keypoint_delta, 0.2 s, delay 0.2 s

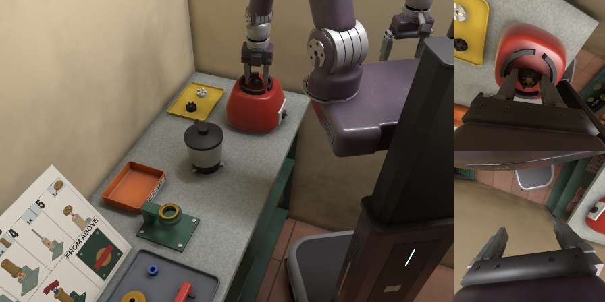R 476 619 981, 0 100 0, -99 0 -12, 94. L 71 742 1071, -1 100 1, 98 1 -18, 47. Base. Camera 899, -2 71 71, 100 4 0

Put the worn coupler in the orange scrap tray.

R500500500500500500500500500 L499500500468501454533501546 B500500500
